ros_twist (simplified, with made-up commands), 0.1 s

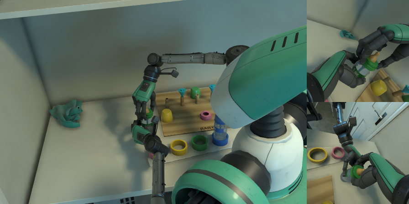R 579 -165 126, 0 -1 -100, -12 99 -1, 45, tips 15 17 124, 24 75 125, 6 79 125, -10 40 63, -21 39 57. L 589 -161 68, 40 -85 -33, -91 -42 1, 45, tips 17 -12 124, 25 -72 125, 8 -73 125, -10 -43 56, -22 -42 51. Base. Camera -126 545 883, 56 -60 -57, -76 -65 -6

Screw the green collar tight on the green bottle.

right_twist: {linear: {x: 0.010, y: 0.005, z: 0.001}, angular: {x: 0.00, y: 0.00, z: -0.59}}
right_gripper: {position: 0.030}
right_thumb: {thumb_x: 0.000, thumb_y: 0.000, thumb_z: 0.000}
right_index: {index_x: -0.002, index_y: -0.010, index_z: 0.007}
right_middle: {middle_x: 0.000, middle_y: 0.000, middle_z: 0.000}
right_ring: {ring_x: 0.000, ring_y: 0.000, ring_z: 0.000}
right_little: {little_x: 0.000, little_y: 0.005, little_z: -0.011}
left_twist: {linear: {x: 0.000, y: 0.000, z: 0.000}, angular: {x: 0.00, y: 0.00, z: 0.00}}
left_gripper: {position: 0.030}
left_thumb: {thumb_x: 0.000, thumb_y: 0.000, thumb_z: 0.000}
left_index: {index_x: 0.000, index_y: 0.000, index_z: 0.000}
left_middle: {middle_x: 0.000, middle_y: 0.000, middle_z: 0.000}
left_ring: {ring_x: 0.000, ring_y: 0.000, ring_z: 0.000}
left_little: {little_x: 0.000, little_y: 0.000, little_z: 0.000}
cmd_vel: {linear: {x: 0.000, y: 0.000}, angular: {z: 0.00}}
